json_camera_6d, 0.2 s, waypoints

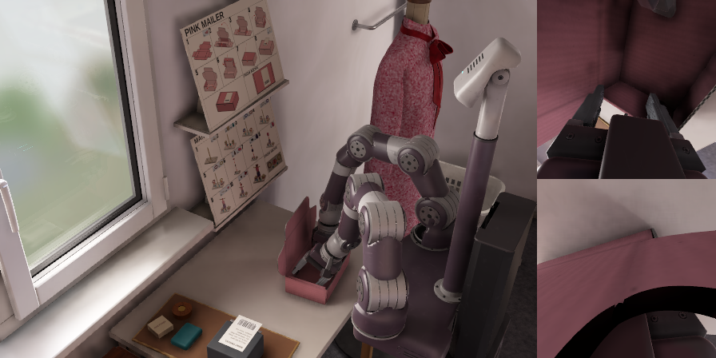R 179 276 2082, -10 91 41, 55 -30 78, 30. L 119 307 1951, -51 63 59, 77 63 -1, 72. Base. Camera 2151, 0 -83 -55
{"right": {"position": [0.179, 0.276, 2.082], "rotation": [-0.831, -0.305, 0.464, 0.546, -0.295, 0.784], "gripper": 0.030}, "left": {"position": [0.119, 0.307, 1.951], "rotation": [0.380, -0.448, 0.809, 0.773, 0.634, -0.012], "gripper": 0.072}, "base": [0.000, 0.000, 0.000]}

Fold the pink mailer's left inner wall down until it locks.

{"right": {"position": [0.179, 0.284, 2.085], "rotation": [-0.832, -0.297, 0.468, 0.545, -0.283, 0.790], "gripper": 0.030}, "left": {"position": [0.115, 0.310, 1.948], "rotation": [0.273, -0.520, 0.810, 0.812, 0.576, 0.096], "gripper": 0.072}, "base": [0.000, 0.000, 0.000]}
